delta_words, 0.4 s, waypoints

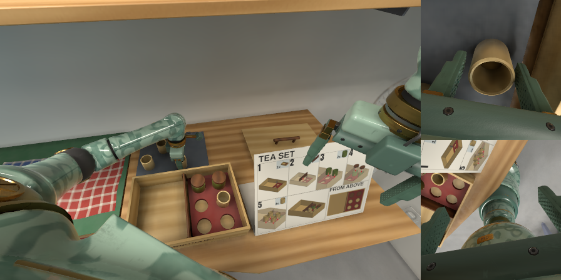R 231 251 143, -1 100 0, 80 1 -61, 110. L -127 593 414, -1 100 0, 3 0 -100, 59. Base. Head 25 48. Camera 641, 0 74 67, 100 0 0

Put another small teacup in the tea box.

R right 0 L left 1 close 7 B500500500
